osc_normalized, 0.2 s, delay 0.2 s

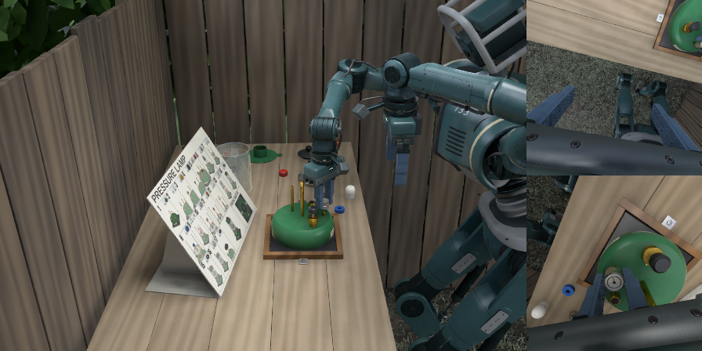R 450 35 113, -1 0 -100, 72 69 0, 27. L 314 273 332, 0 0 -100, 0 -100 0, 110. Base. Camera 536 1389 881, 5 -89 -45, -100 -3 -4

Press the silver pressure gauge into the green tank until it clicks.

[0.000, 0.001, -0.008, 0.000, 0.000, 0.000, 0.71, 0.000, 0.000, 0.000, 0.000, 0.000, 0.000, -1.00, 0.000, 0.000, 0.000]
